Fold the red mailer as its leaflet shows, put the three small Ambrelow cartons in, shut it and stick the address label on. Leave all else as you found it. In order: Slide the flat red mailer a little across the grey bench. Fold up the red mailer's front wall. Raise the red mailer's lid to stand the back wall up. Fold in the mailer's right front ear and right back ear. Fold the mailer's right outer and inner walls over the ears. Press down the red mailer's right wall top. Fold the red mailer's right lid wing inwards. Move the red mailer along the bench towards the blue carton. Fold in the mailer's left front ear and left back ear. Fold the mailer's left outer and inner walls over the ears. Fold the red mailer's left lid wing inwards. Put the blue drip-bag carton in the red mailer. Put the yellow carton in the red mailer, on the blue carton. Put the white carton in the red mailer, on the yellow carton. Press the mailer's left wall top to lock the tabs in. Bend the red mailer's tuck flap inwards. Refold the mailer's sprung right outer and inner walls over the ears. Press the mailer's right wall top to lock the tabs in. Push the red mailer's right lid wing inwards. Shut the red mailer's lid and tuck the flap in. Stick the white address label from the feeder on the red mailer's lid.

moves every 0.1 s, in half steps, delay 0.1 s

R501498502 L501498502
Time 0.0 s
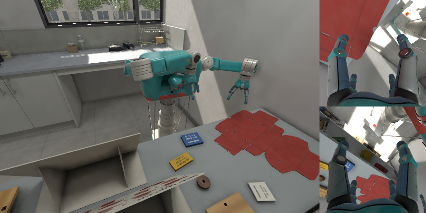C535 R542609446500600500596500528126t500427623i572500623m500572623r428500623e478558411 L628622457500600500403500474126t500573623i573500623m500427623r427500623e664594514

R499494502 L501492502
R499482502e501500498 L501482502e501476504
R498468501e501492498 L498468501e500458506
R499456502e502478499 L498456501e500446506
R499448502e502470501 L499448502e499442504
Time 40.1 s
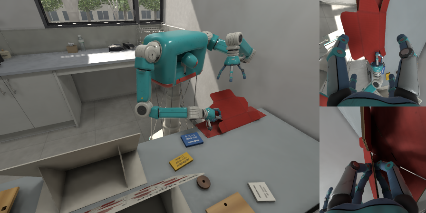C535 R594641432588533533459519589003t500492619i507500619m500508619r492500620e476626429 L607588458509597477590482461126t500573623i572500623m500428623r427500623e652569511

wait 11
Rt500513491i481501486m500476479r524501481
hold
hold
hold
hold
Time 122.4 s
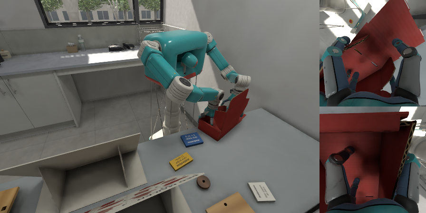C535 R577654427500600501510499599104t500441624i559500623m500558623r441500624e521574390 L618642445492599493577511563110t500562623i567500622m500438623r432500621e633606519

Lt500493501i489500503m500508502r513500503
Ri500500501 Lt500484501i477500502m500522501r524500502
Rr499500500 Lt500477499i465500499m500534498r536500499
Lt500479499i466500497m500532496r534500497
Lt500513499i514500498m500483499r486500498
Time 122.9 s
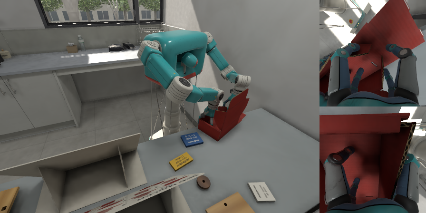C535 R577654427501600502510498599104t500441623i559500624m500558623r441500624e521574390 L618642446492599493577511563065t500542624i541500624m500463624r460500624e633606519

Li529500498r471500498
Ri499500500 Li535500497m500473500r465500497
Li523500495r477500495
Ri499500499 Li505500499r492500498
Li494500501r505500501
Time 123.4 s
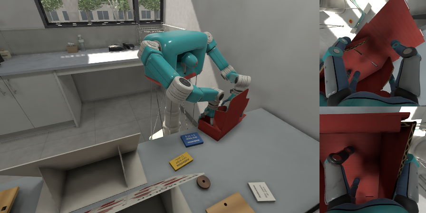C535 R577654427500600502510498599104t500441623i558500624m500558623r441500623e521574390 L618642446492599493577511563103t500559623i569500621m500442624r432500621e633606519

Li491500502r509500502
Rt500505501 Lt500497500i493500502m500502500r509500502
Ri501500500 Lt500499500m500501500r505500502
L499500498t500493501i488500502m500511501r513500502
Lt500485501i475500501m500523500r525500501
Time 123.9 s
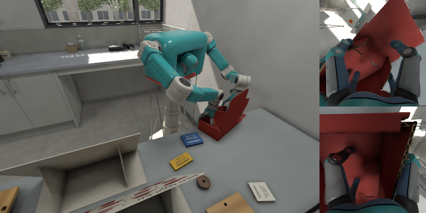C535 R577654427500600502510498599104t500441623i558500623m500558623r441500623e521574390 L618642445492599493577511563102t500558623i561500623m500442623r439500623e633606519

Lt500476499i463500497m500535496r537500497
hold
Rt500505502 Lt500513499i516500499m500482500r484500499
Li530500499r470500500
Li534500497m500473501r465500498
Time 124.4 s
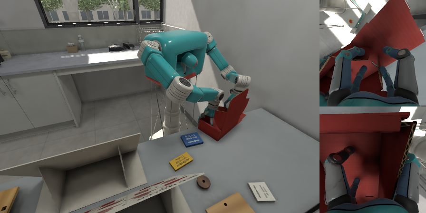C535 R577654427500600501510499599104t500441623i559500623m500558623r441500623e521574390 L618643446492599493577511563069t500545624i540500624m500463624r460500624e633606519

Li522500495r477500495
Rt500505501 Li506500498r489500496
Li495500501r504500500
Lt500497500i490500502m500502500r510500502
Ri500500501 L501500498i490500502r512500503
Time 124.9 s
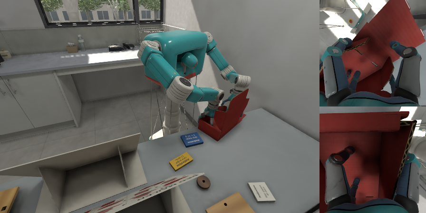C535 R577654427500600501510499599104t500441624i559500623m500558623r441500623e521574391 L618643445492599493577511563098t500556623i562500622m500444623r435500621e633606519

Lt500499500m500503500
L499500496t500492500i483500501m500514500r518500502
Rt500505500 Lt500487500i477500500m500521499r523500500
L499498496t500481498i469500497m500529496r531500497
Ri499500500 L499498496i477500497m500520496r523500497
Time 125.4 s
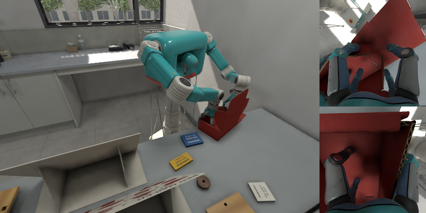C535 R577654427500600501510499599104t500441623i559500624m500558623r441500623e521574391 L618643445492599493577511563077t500547623i547500623m500456623r452500624e633606518

L496498495t500491499i483500497m500514497r517500497
Ri499500499 L496500495t500505501i511500501m500486502r490500501
Rr500500501 L496500495i517500502r484500502
L496500495i519500501r482500501
Li513500500r488500500
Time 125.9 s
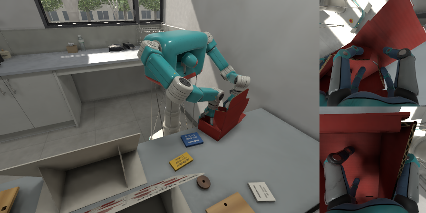C535 R577654427500600502510498599104t500441623i558500623m500558623r441500623e521574390 L617643444492599493577511563063t500540623i540500623m500463623r460500623e633606518

Rt500505501i501500500 L499498496r493500500
hold
Rt500506502 Li500500501r499500500
Lt500497500i503500500m500503500r497500499
L497500497t500494499i491500499m500509499r509500499
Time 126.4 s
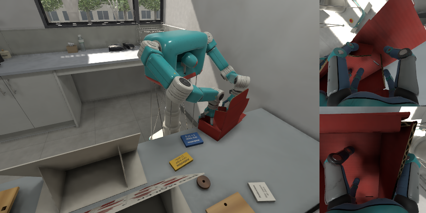C535 R577654427500600502510498599104t500441623i559500623m500558623r441500623e521574390 L617642444492599493577511563068t500541623i549500623m500459623r452500623e632606517

L494500494t500487497i479500497m500519496r520500497
L493500492t500482495i469500494m500526492r530500494
L493498492t500483495i470500492m500524491r530500492
Rr500500502 L491498490t500483495i474500491m500521492r526500491
L488498487t500491498i485500495m500510497r515500495
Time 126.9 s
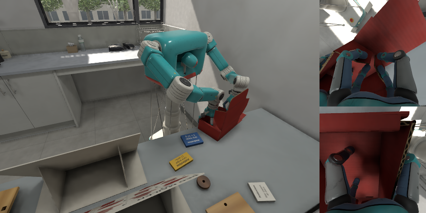C535 R577654427500600501510499599104t500441623i559500623m500558623r441500623e521574391 L615643443492599493577511563025t500522618i525500619m500483616r476500619e632606516

L482498481t500500501i497500500m500499502r502500500
L477500478t500511506i508500505m500488507r489500507
L477500478t500522506i521500506m500476507r476500508
Rt500506500 L480500481t500513505i515500506m500482506r482500507
L485500486t500514502i522500504m500481503r477500504
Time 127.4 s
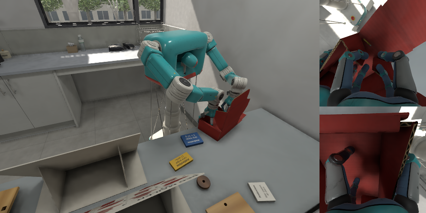C535 R577654427500600501510499599104t500441624i559500623m500558623r441500624e521574390 L610642439492599493577511563032t500525621i522500620m500479620r479500620e629605512

Rr499500500 L488500489t500504501i514500502m500494501r486500502
L491500490t500510500i520500500m500489500r480500500
L493500492t500503500i511500499m500497500r489500499
Ri499500501 L496498493t500509500i516500498m500490500r485500498
L496498493t500505500i511500498m500494500r490500498
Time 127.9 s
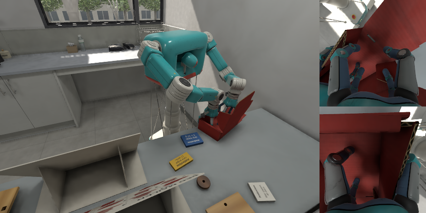C535 R577654427500600502510498599104t500441623i559500623m500558623r441500623e521574390 L607643436492599493577511563065t500540623i546500624m500461623r453500624e627604509

L496498495t500508500i513500498m500491500r488500498
L496500495
L495500497t500504500r494500499
L495498497i507500499r497500500
Li506500499r500500501
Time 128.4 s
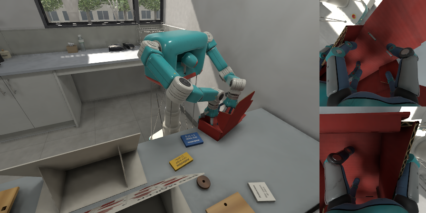C535 R577654427500600501510499599104t500441623i559500623m500558623r441500623e521574390 L606643435492599493577511563083t500549624i553500623m500452623r443500622e626604508

Rt500506502 Lm500499500r502500501
Ri498500500 Li505500500r503500501
Li504500500r504500500
Li503500500r504500500
Rt500506501 Li499500500m500501500r503500500
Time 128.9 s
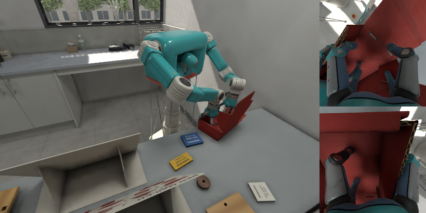C535 R577654427500600501510499599104t500441623i558500623m500558623r441500623e521574390 L606642435492599493577511563085t500549624i553500623m500451623r447500623e626604507

Lt500499500i495500501m500505500r505500501
Lt500491499i484500499m500516498r515500499
Lt500483497i474500496m500526495r526500496
Lt500483497i476500495m500523495r523500496
L502500499t500505501i509500501m500490502r492500501
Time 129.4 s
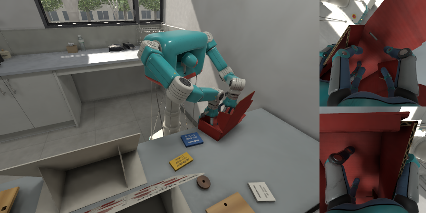C535 R577654427500600501510499599104t500441623i558500623m500558623r441500623e521574390 L605642435492599493577511563054t500537622i533500621m500469621r467500621e626604507

L504500501t500507502i515500503m500486503r486500503
Rt500505501i501500500 L507500502t500508502i520500503m500485503r481500503
Ri501500500 L507500504t500499500i510500501m500497500r491500501
L506500505
L505500503t500496500i499500500m500504500r502500500
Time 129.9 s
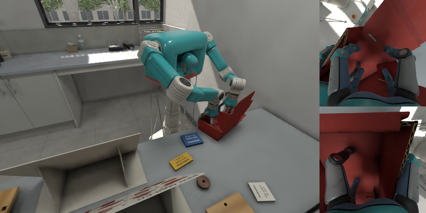C535 R577654427500600501510499599104t500441623i559500623m500558623r441500623e521574390 L606643436492599493577511563068t500541623i545500624m500459623r455500624e626604508

Ri499500500 L507500502t500496500i497500499r503500499
Rr500500501 L509498503t500495500i492500499m500505500r508500499
L511498507t500499500i498500499m500502500r502500499
Rt500505500 L513500509t500493498i491500498m500510498r509500498
L516498512t500485496i482500495m500520494r519500495
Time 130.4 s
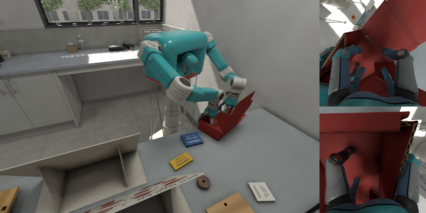C535 R577654427500600501510499599104t500441623i559500623m500558623r441500623e521574390 L608642437492599493577511563058t500536623i539500623m500464623r461500623e627604510

Rt500504500 L521490515t500484496i480500495m500522493r521500495
L521470515t500505502i503500502m500493502r497500502
L521450513t500511503i510500504e533474505
L515448508e533470498
Rt500505501 L510462505m500493501r495500501
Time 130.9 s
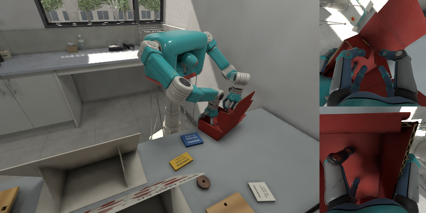C535 R577654427500600502510498599104t500441623i559500623m500558623r441500623e521574390 L613635441492599493577511563049t500532623i532500623m500469623r468500623e633602513

L504480501
Rt500505502
L501498498
hold
hold
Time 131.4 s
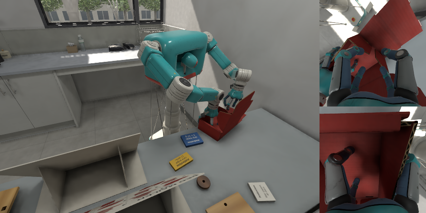C535 R577654427500600501510499599104t500441623i559500623m500558623r441500623e521575390 L614631442492599493577511563056t500534623i535500623m500465623r466500623e635600512

hold
L503500497
L503502497
Rt500504501
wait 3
L503502503499504504500
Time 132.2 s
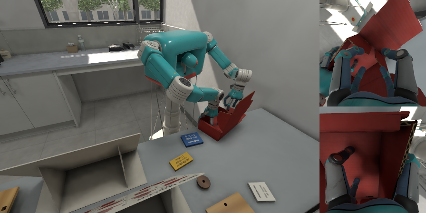C535 R577654427500600501510499599104t500441623i559500623m500558623r441500623e521574390 L614632441492599493577511563056t500534623i535500623m500465623r466500623e635600512

L505506511498510509500e499512517
L510510520496516514500e499524530
L513514529491524517500e497532545
Ri500500501 L518516538487528521500e497538559
L523518547482532522500e494540569
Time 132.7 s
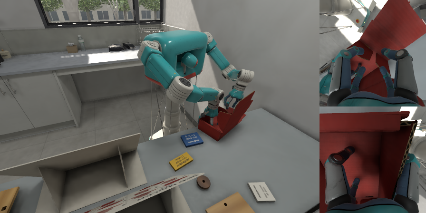C535 R577654427500600501510499599104t500441623i559500623m500558623r441500623e521574390 L615634446482598491582520553056t500534623i535500623m500465623r466500623e635604518

L526518557477534522500e490542578
Ri499500500 L532518564474536516500e484540586
L535518569471534513500e481536589
Rt500504500 L536516571469532509500e479532588
Ri499500500 L537514573470530503500e478526586
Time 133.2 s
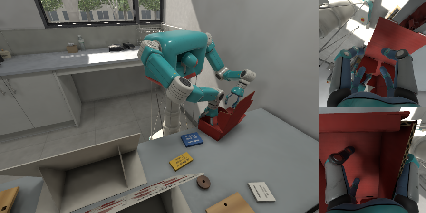C535 R577654427500600501510499599104t500441623i559500623m500558623r441500623e521574390 L623639463461589477589543515056t500534623i535500623m500465623r466500623e632615539

Rt500503500 L533510567470526499500e476518580
L529508560476522497500e479512569
L522506552480518496500e481508556
L518504538486512496500e486506542
Rt500504501 L511502524491508497500e490502524
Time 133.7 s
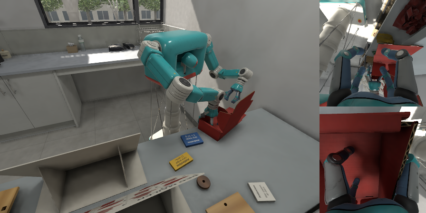C535 R577654427500600502510498599104t500441623i558500623m500558623r441500623e521575390 L631641479457583465590541487056t500534623i535500623m500465623r466500623e626619559

hold
hold
hold
R496520499509500510500t500503501r501500501 L502528499
R497518497512498511500t500508501i490500501m500490501r511500501 L501558498
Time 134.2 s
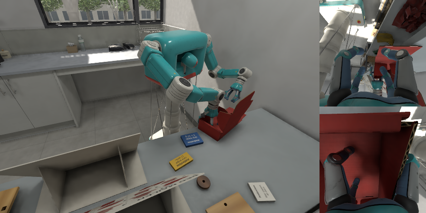C535 R577654427500600502510498599104t500441623i558500623m500558623r441500623e521575390 L632642481457583464590539483056t500534623i535500623m500465623r466500623e625619562

R499518496512498513500 L495566491
L486556481
R497520497509500510500t500509501i494500500m500495500r512500501 L474534470
Rt500510501m500496500r512500501 L467514466
Rt500511501i495500500m500496500r513500501 L467500468
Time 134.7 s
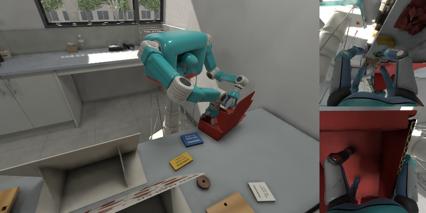C535 R578654427497600505510495599092t500442623i549500624m500548624r443500622e521574391 L628655477457583464590540483056t500534623i535500623m500465623r466500623e621622561

Rt500512500i495500499m500496499r514500501 L474492475
Rt500512500i495500499m500496499r514500501 L482476482e493504483
Rt500512500i495500499m500495499r515500501 L488458487e500502485
Ri497500500m500498500r513500501 L490444488
Rt500508501i499500500m500500499r511500501 L490438488
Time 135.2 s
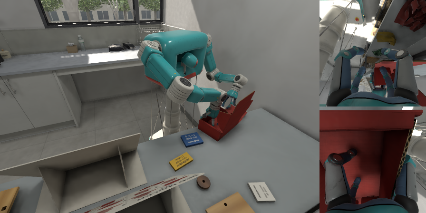C535 R578654426497600505510495599082t500448622i543500623m500543623r447500622e521575391 L622649472457583464590540484056t500535623i535500623m500465623r466500623e619623557

Rt500506501i502500500m500502500r509500501 L487438485
Ri503500500m500503500r508500501 L482442482e531484484
Rt500505501i503500500r507500501 L477444478e539478484
Rt500504501i503500500m500503500r506500501 L476446476e542474481
L470450471500500500500e529480470
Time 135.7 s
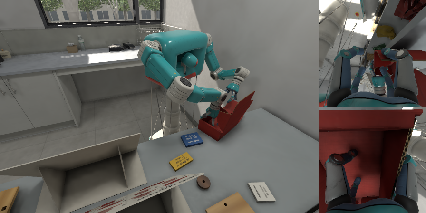C535 R578654426497600505510495599084t500449623i546500623m500546623r447500622e522575391 L617634468457583464590540483056t500535623i535500623m500465623r466500623e626620552

L467456468e516488462
Rr505500501 L462460465e519484461
Rm500501500 L462464465e520482463
Ri501500500 L467472468
L472482475
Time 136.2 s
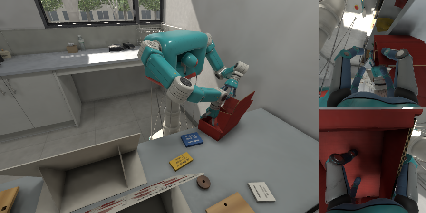C535 R578654426497600505510495599085t500449623i548500623m500547623r447500622e522574391 L609624461457583464590540484056t500535623i535500623m500465623r466500623e632615543

Rm500501500 L492496494
L514506511t500499500
L536520529
L547532538
L551540543
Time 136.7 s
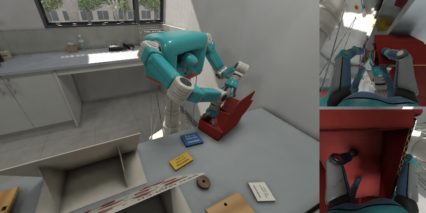C535 R578654426496600505510495599086t500449623i549500623m500548623r447500622e522574391 L610625462457583464590540483056t500535623i535500623m500465623r466500623e632615543

Rt500503500 L549542544
L544530549
L540518557t500499500i499500500m500501500r501500500
L539512561
L541516561e491494561
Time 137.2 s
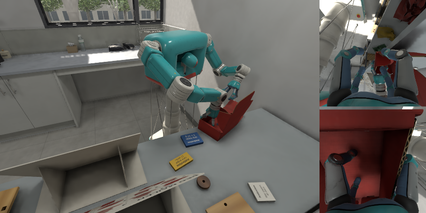C535 R578654426497600505510495599086t500448622i549500623m500548623r447500622e522575391 L622633475457583464590540483055t500534623i534500623m500465623r466500623e633614560

L544532556499500502500e485498555
L543546545
L528532525
L511510507500500500500
L501500498
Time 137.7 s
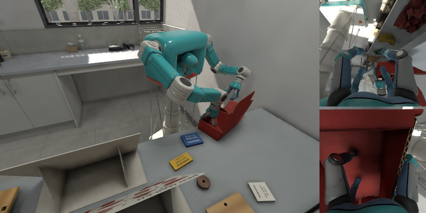C535 R578654426497600505510495599086t500448622i549500623m500548623r447500622e522575391 L631641487456582463590540483054t500534623i534500623m500466623r466500623e631613572

hold
L501498496i499500500m500501500
L509500483
L519504465
L532508446
L538510432i501500500m500499500
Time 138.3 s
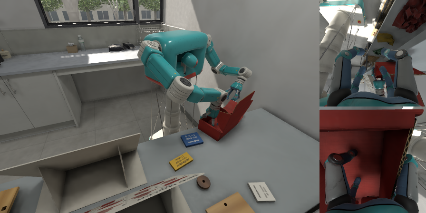C535 R578654426497600505510495599086t500448622i549500623m500548623r447500622e522575391 L633642483456582463590541483054t500534623i533500623m500467623r466500623e632613569

L533510429
L524508434t500502500i503500500m500497500r498500500
L510498443m500498500
L496484451t500503500m500498500r497500500
L483470459
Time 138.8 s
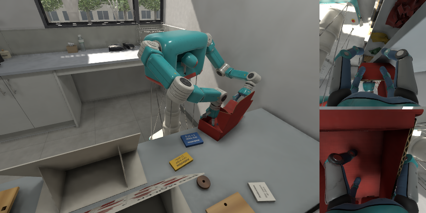C535 R578654426497600505510495599086t500448622i549500623m500548623r447500622e522575391 L640644466456582463590541483057t500535623i535500623m500465623r465500623e637611552

L476460463i501500500m500498500
L469456466e498498467
L464456465t500503500i504500500m500495500r497500500e496500466
L462462464
L460468464t500503500i504500500m500494500r496500500
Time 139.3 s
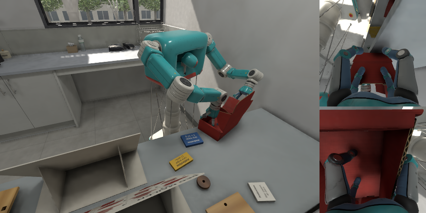C535 R578654426497600505510495599086t500448622i549500623m500548623r447500622e522575391 L633634456456582463590541483061t500537623i537500623m500463623r463500623e638610543

L458476465t500504500i504500500m500493500r495500500
L458482465500502500500t500504500i504500500m500493500
L455490463501502498500t500505500i505500500m500491500r495500500
L454498459503500495500m500492500
L452508460505500494500t500504500i504500500m500491500r496500500
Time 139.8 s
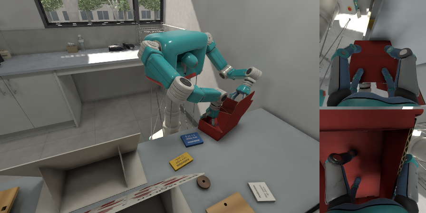C535 R578654426497600505510495599086t500448622i549500623m500548623r447500622e522575391 L622629447456582464590540482074t500543623i543500623m500456623r457500623e636609533

L455518463506500492500t500502500m500494500
L459530467509500489500
L464538469511500488500t500497500i498500500m500501500r502500500
L475542478512500486500t500494499i491500499m500510499r509500499
L486538488514500483500t500487498i481500497m500522498r518500497
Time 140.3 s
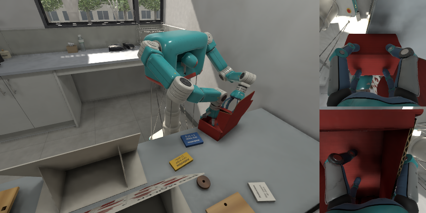C535 R578654426497600505510495599086t500448622i549500623m500548623r447500622e522575391 L611635438463588470593534485083t500546623i546500623m500449623r455500623e632609523

L494532494514500483500t500481496i473500493m500529494r527500493
L494528495512500486500t500489499i482500497m500515498r516500498
L492524494511500486500t500495500i487500498m500503500r503500501e486500481
L490524495511500488500t500503501i498500500m500492502r493500502
L490522495507500489500t500502501i497500501m500493502r495500502
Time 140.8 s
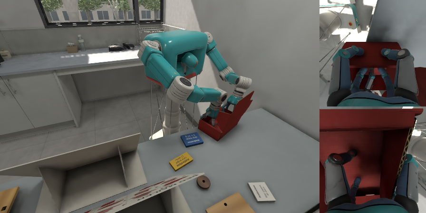C535 R578654426497600505510495599086t500448622i549500623m500548623r447500622e521575391 L610642437477595480597521489047t500534622i535500621m500473620r473500620e630607517

L493518496503500491500i496500500m500498501r499500500
L496514499501500489500t500497499i493500499m500503499r504500499
L498514501503500489500t500496499i492500499m500505499r505500499
L500510500506498486500t500495499i491500499m500506499r506500499
L500506500510498484500t500487498i484500497m500514497r513500497e503486482
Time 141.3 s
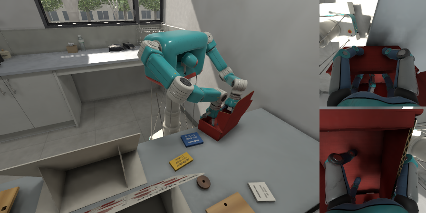C535 R578654426497600505510495599086t500448622i549500623m500548623r447500622e522575391 L610646437488598485599510489055t500536622i534500621m500468622r469500621e629607515

L502502499511500486500t500487497i483500496m500515496r514500496
L504498499509500489500t500487497i481500495m500515495r514500496e509480483
L501494498508498491500t500487496i480500493m500512496r512500496
L499492498504498493500t500487496i480500493m500509497r510500497e511480486
L499492498503500495500t500487496i480500492m500510497r511500496
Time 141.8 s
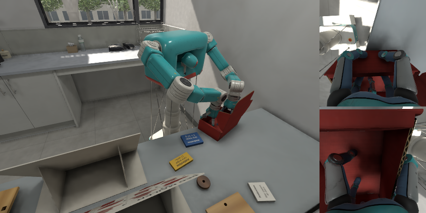C535 R578654426497600505510495599086t500448622i549500623m500548623r447500622e522575391 L611647437500600494600499491031t500525621i525500621m500481619r481500619e630603510

L502490499503500497500t500487495i479500490m500511496r512500495
Lt500487495i479500490m500512495r514500494
L499490498t500488494i479500489m500513494r515500493e509488495
L499488498t500488494i479500489m500513494r514500493
L499486496500500500500t500488494i479500488r513500493
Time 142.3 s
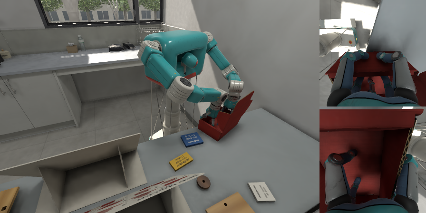C535 R578654426497600505510495599086t500448622i549500623m500548623r447500622e522575391 L611647438503600496600496491022t500520620i520500621m500485618r485500619e632600509

L499486496t500488494i478500487m501511494r513500493
Lt500486493i476500485m501511494r514500493
Lm501511495
Lm501511494
Li475501484m501512494
Li475501483m501511493r514501491
L499488496m501511493r514501491
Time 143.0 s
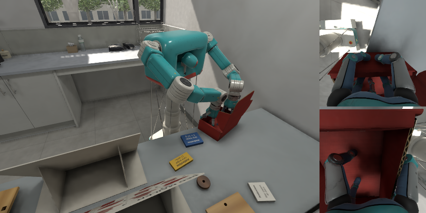C535 R578654426497600505510495599086t500448622i549500623m500548623r447500622e522575391 L612646439503600497600496491012t500516620i516500621m500490618r490500618e632600509

hold
Li475501482m501511493r514501491
Li475501482m501511494r514501492
Li475501482m501511494r514501492
Li475501482m501511494r514501492
L498492494i474501481m502511493r514501491
L498496494t500486492i474501481m502511493r514501491
L498502494i474501481m502511493r514501491
L498508494i474501481m502510494r514501492
